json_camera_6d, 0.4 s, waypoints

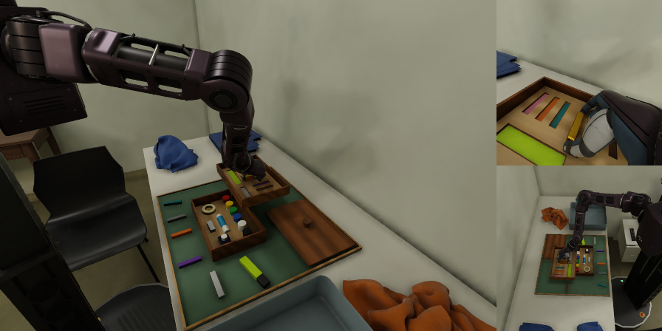R 11 39 855, -17 57 81, 91 -22 35, 29, tips 12 11 104, 12 68 105, 5 38 53, -8 35 47, -18 35 43. Base. Camera 573, -3 -87 -49
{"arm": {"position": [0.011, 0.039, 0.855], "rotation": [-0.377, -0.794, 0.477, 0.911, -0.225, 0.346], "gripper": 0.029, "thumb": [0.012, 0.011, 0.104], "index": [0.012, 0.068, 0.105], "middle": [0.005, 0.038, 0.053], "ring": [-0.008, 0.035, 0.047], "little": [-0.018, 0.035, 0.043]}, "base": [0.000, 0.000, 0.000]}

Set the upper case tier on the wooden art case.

{"arm": {"position": [-0.051, 0.087, 0.777], "rotation": [-0.381, -0.795, 0.472, 0.908, -0.226, 0.352], "gripper": 0.014, "thumb": [0.014, 0.029, 0.101], "index": [0.014, 0.051, 0.102], "middle": [0.005, 0.038, 0.053], "ring": [-0.009, 0.034, 0.048], "little": [-0.018, 0.035, 0.043]}, "base": [0.000, 0.000, 0.000]}
